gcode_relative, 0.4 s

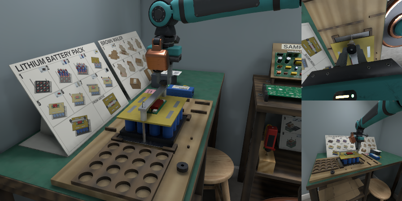R 609 -32 962, 0 0 -100, -99 -14 0, 27. Camera 289 711 1217, 42 -83 -38, -90 -45 -1

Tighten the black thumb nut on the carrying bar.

G91 G1 X0.0 Y-0.1 Z-0.2 A0.0 B0.0 C-47.7 S16.9
